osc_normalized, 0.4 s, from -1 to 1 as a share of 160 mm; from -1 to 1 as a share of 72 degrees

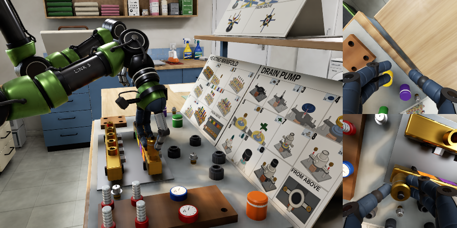R 508 -131 109, 0 0 -100, -39 92 0, 23, tips 0 -22 144, 12 18 147, -12 20 147. L 514 450 160, 0 0 -100, 72 70 -1, 28, tips 0 23 145, 12 -22 146, -12 -22 146. Base. Camera 404 -755 377, 23 93 -30, 97 -25 -2

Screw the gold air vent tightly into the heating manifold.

[0.003, 0.004, 0.000, -0.001, 0.000, 0.626, 0.66, 0.000, 0.005, 0.009, 0.000, 0.017, -0.004, 0.000, -0.026, -0.001, -0.001, -0.002, 0.001, 0.000, 0.000, 0.000, 0.56, 0.000, 0.000, 0.000, 0.000, 0.000, 0.000, 0.000, 0.000, 0.000, 0.000, 0.000, 0.000]
